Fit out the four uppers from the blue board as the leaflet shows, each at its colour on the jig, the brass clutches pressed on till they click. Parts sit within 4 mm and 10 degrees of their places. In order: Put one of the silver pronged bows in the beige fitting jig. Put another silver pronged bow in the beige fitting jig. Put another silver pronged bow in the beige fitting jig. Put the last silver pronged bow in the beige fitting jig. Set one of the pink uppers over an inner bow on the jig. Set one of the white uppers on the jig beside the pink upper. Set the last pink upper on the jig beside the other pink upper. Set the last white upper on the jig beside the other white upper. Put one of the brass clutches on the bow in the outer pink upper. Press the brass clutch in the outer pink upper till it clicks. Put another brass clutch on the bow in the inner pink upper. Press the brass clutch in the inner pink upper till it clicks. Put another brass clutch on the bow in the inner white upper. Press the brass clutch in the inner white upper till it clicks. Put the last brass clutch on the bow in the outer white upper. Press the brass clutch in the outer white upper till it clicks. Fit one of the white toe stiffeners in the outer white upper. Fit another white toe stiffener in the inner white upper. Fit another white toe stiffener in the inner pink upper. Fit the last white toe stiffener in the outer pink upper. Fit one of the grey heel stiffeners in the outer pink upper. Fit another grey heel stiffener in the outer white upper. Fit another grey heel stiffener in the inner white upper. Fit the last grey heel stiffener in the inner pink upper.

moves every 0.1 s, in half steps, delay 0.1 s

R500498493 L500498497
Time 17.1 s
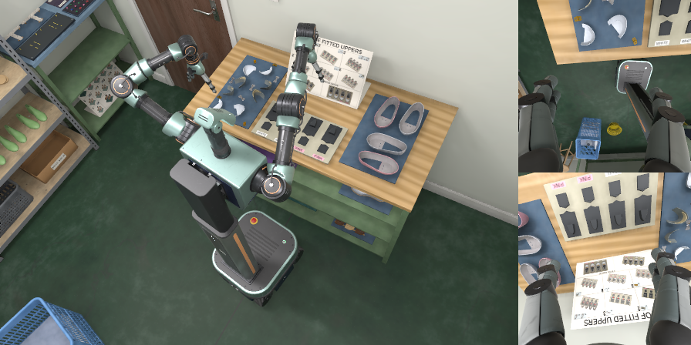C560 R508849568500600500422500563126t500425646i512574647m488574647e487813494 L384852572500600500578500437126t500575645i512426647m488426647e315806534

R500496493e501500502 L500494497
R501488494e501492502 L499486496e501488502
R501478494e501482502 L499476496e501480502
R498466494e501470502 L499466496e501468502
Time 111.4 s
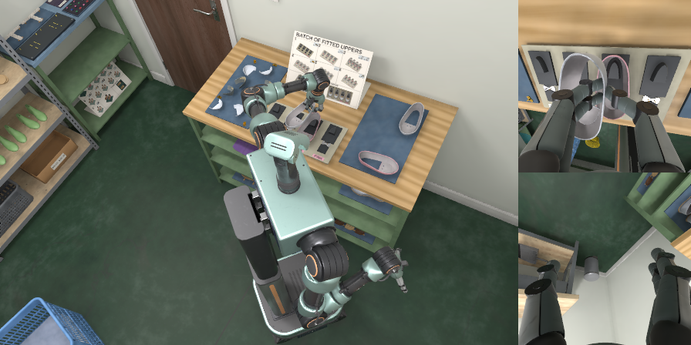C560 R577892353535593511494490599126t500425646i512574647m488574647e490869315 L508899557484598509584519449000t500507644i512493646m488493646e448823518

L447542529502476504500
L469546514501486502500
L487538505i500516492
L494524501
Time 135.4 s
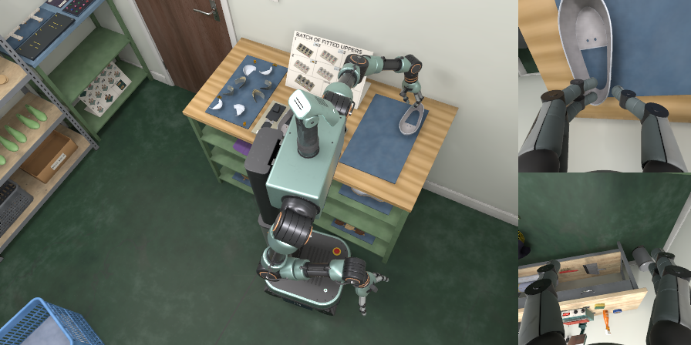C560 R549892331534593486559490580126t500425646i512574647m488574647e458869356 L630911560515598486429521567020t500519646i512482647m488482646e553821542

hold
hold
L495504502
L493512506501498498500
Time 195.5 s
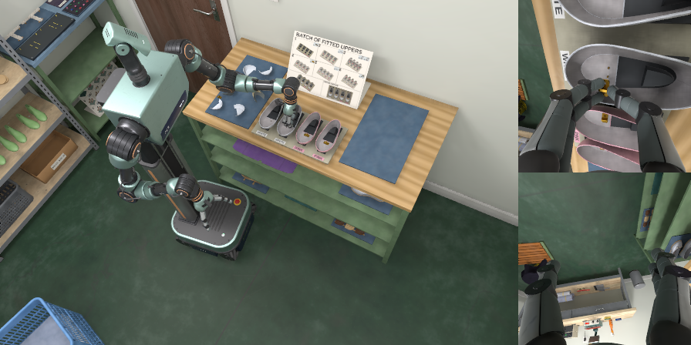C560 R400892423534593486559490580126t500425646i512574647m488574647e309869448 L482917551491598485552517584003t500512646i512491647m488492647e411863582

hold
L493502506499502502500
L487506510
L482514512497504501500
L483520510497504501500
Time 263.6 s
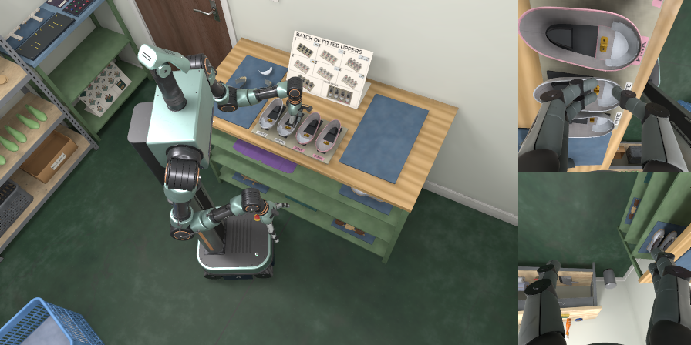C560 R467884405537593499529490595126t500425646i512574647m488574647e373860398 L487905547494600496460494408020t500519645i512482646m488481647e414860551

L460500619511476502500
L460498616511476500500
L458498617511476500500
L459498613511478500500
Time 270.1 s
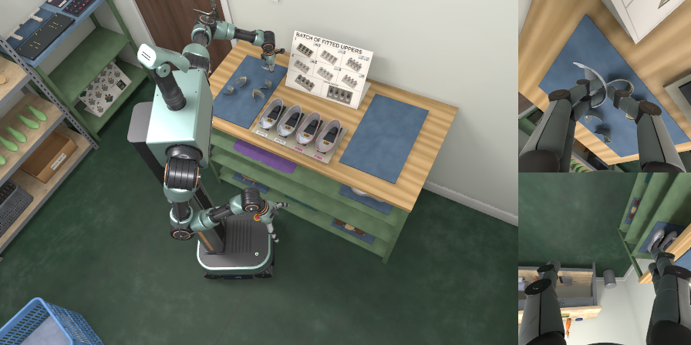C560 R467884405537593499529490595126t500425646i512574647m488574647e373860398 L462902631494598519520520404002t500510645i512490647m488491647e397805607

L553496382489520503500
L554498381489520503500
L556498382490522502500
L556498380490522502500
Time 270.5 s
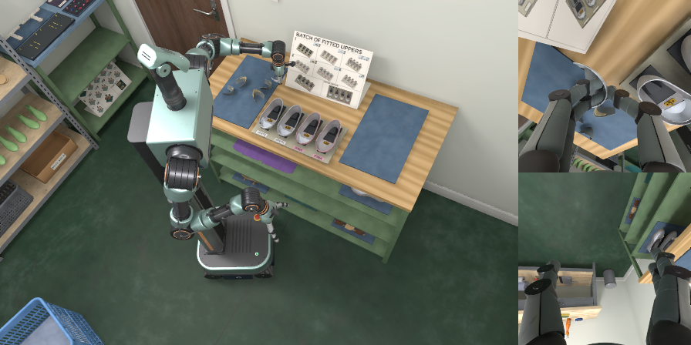C560 R467884405537593498529490595126t500425646i512574647m488574647e373861399 L473901606493599513504513401002t500510645i512490647m488491647e399826598

L556498380490522502500
L556498380490522502500
L554498381490520502500
L553498380490520502500
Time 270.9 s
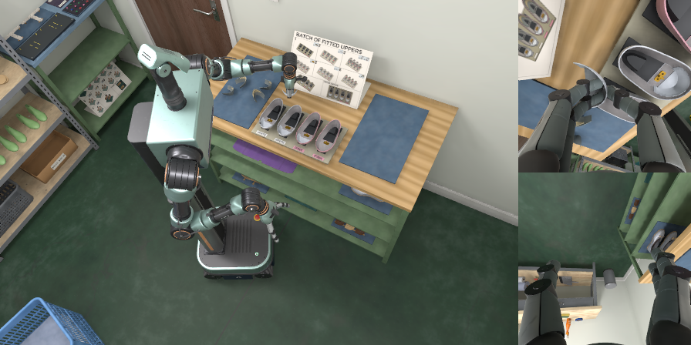C560 R467884405537593498529490595126t500425646i512574647m488574647e373861399 L486901581494600506488506401002t500510645i512490647m488491647e410846579

L553498382492522500500
L553498382490522499500
L554498381490522499500
L553498382490520499500t500489495i500511495
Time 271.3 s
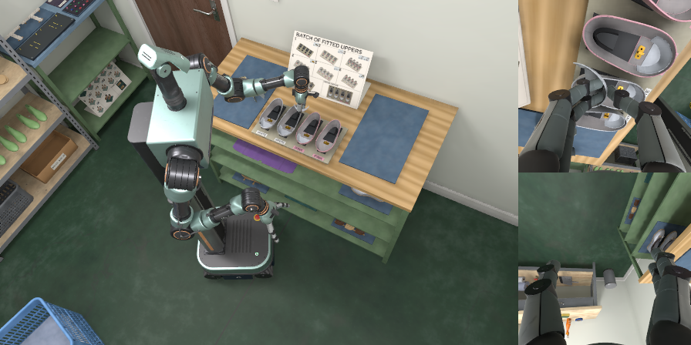C560 R467884405537593499529490595126t500425646i512574647m488574647e373860399 L498901556493600500472498404002t500510645i512490647m488491647e423855556

L554498381490520499500
L552500387490520499500
L551506391491520497500
L544516404491518497500
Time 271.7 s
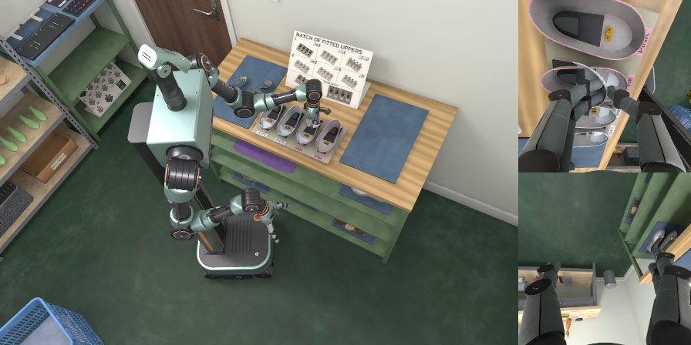C560 R467884405537593499529490595126t500425646i512574647m488574647e373860399 L509901531493600494458492409002t500510645i512490646m488491647e435855535

L533528424494514497500
L523536450496510499500
L511534474
L501524493
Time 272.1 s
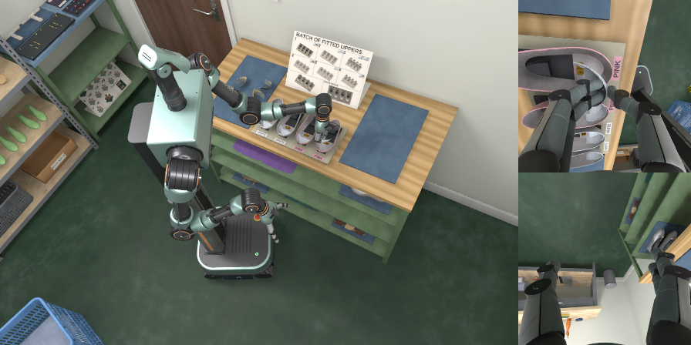C560 R467884404537593499529490595126t500425646i512574647m488574647e373860399 L517906514493599491449488415002t500510645i512490646m488491647e442851524

L497510500
L499504501499500499500
hold
hold
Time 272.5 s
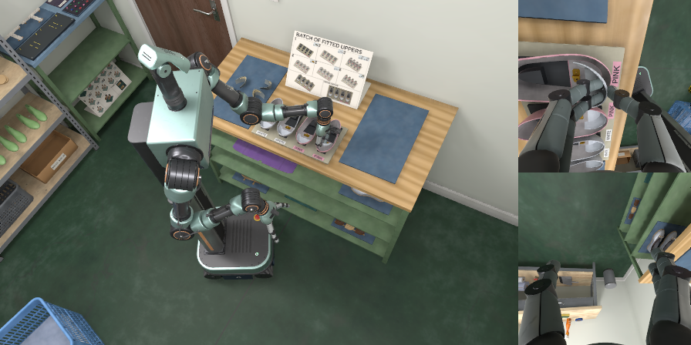C560 R467884405537593499529490595126t500425646i512574647m488574647e373860398 L518910513493599490448488415002t500510645i512490646m488491647e442851524

hold
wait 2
L496498504
hold
hold
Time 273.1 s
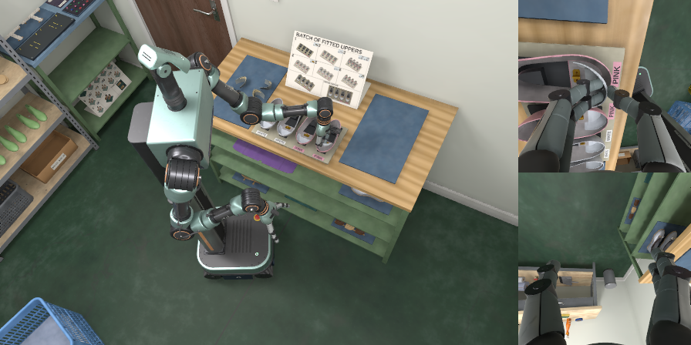C560 R467884405537593499529490595126t500425646i512574647m488574647e373860398 L518910514493599490448488415002t500510645i512490646m488491647e442851524

hold
L497504500503506494500
L497510497505510489500
L496520496505508491500
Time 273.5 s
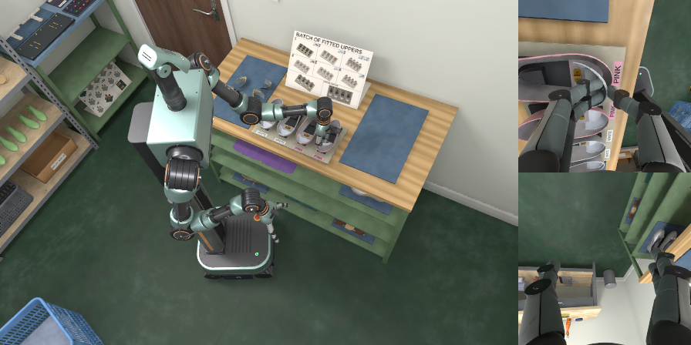C560 R467884405537593499529490595126t500425646i512574647m488574647e373860398 L518911514495599490447489416002t500510645i512490646m488491647e441851524

L496528499503506494500
L499528501
L499520501t500492497i500508497m500508497
L499510501t500497499i500503499m500503499
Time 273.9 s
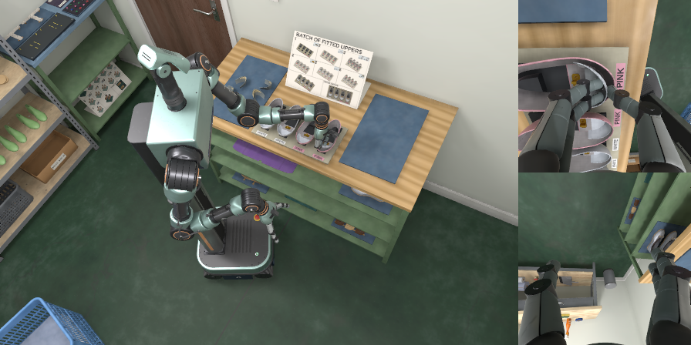C560 R467884404537593499529490595126t500425646i512574647m488574647e373860398 L518916514499600493442494419002t500510645i512490646m488491647e439853523

Lt500501500i500499500m500499500
Lt500502500i500498500m500498500
L497496500t500503500i500497500m500497500
Lt500504500i500496500m500496500
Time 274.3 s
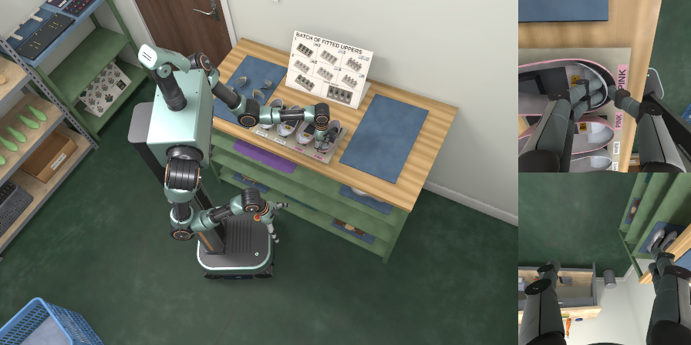C560 R467884405537593499529490595126t500425646i512574647m488574647e373860398 L518918514499600493442494418005t500512645i512488647m488490647e439853523

Lt500505500i500496500m500495500
Lt500503500
hold
hold
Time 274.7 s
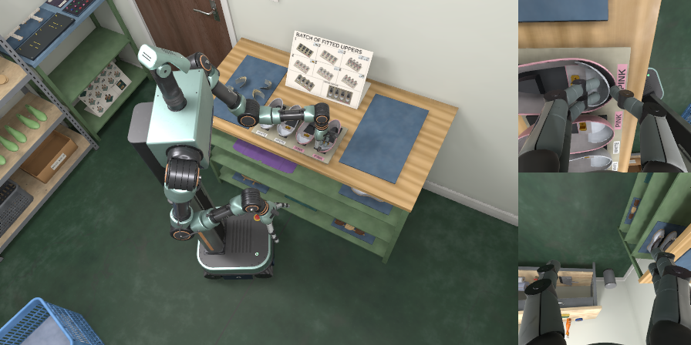C560 R467884405537593499529490595126t500425646i512574647m488574647e373860398 L518917514499600493442494418014t500516645i512484647m488485647e439853523

Lt500504500i500497500m500496500
L497496497t500507500i500493500m500493500
L494494495
L493494493
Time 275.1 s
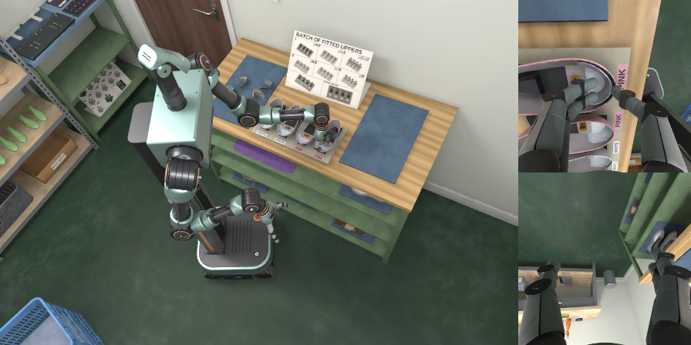C560 R467884405537593499529490595126t500425646i512574647m488574647e373860398 L518917513499600493442494418021t500520645i512482647m488482647e439853523

L494496495
L497504497499498501500
L497512500499496504500
L499520501497492506500
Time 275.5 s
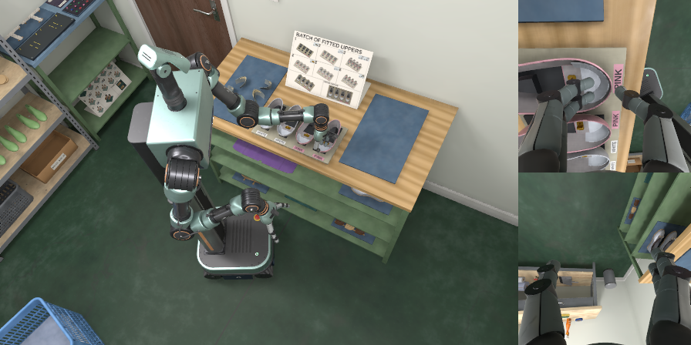C560 R467884404537593499529490595126t500425646i512574647m488574647e373860398 L517917512499600493443493418029t500523645i512477647m488478647e438853522

L499524501496492507500
L497520500496494504500
L496510496
L493504493
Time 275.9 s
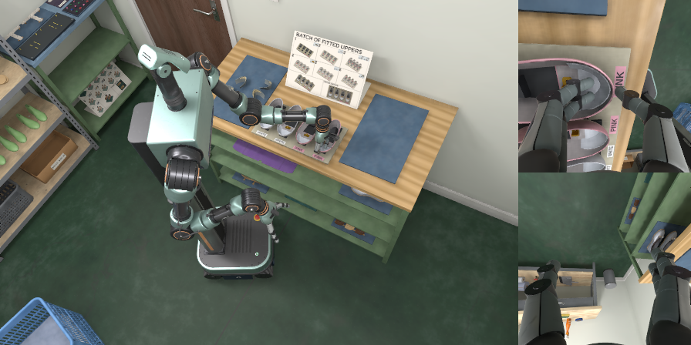C560 R467884405537593499529490595126t500425646i512574647m488574647e373860398 L517922512495599490447489416029t500524645i512477647m488477647e441851523

L493498493500500500500
L496498496
hold
hold
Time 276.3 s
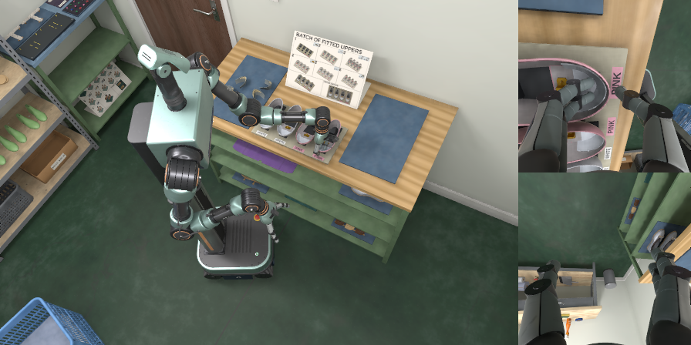C560 R467884404537593499529490595126t500425646i512574647m488574647e373860398 L516922511495599490448489416029t500524645i512477647m488477647e441852522

hold
L499486501t500498499i500502499m500503499
L497472503t500494498i500506498m500506498
L496454510500496500500t500498499i500502499m500503499
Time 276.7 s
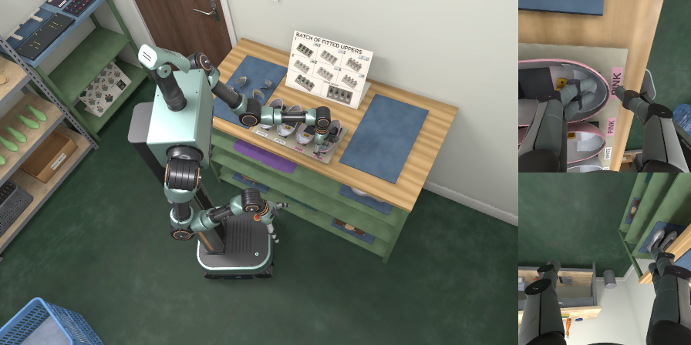C560 R467884405537593499529490595126t500425646i512574647m488574647e373860398 L516922511495599490448489416028t500523645i512477647m488478647e441852522

L492442523501492501500t500495499i500505499m500505499
L477446550503482503500t500501502i500499501m500499501
L461460576506472505500t500498500i500501500m500502500
L449478598506462505500t500502501i500498501m500497501
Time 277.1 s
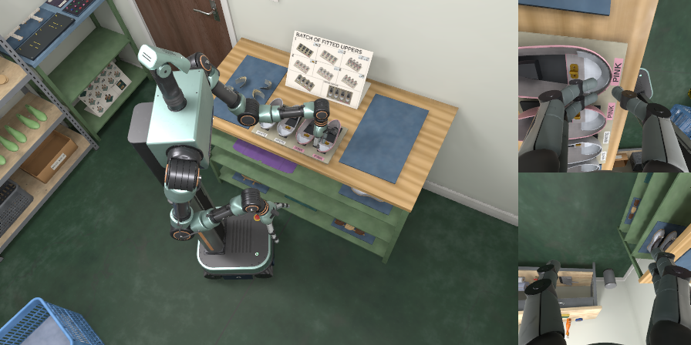C560 R467884404537593499529490595126t500425646i512574647m488574647e373860398 L514912516495599491454489412019t500519644i512482646m488483646e438854525

L445490608507456507500
L438496615509454505500
L440496611509456505500m500499500
L438498615509454505500
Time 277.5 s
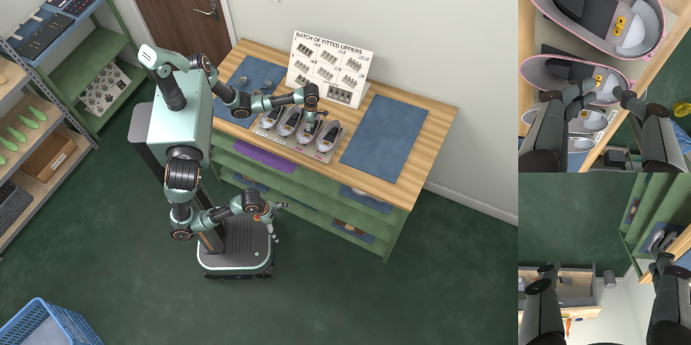C560 R467884405537593499529490595126t500425646i512574647m488574647e373860398 L503909538493600494482493402023t500520645i512480646m488480647e428858541

L441498612509454505500
L440498611510454504500
L440498611510454504500
L438498612510454504500
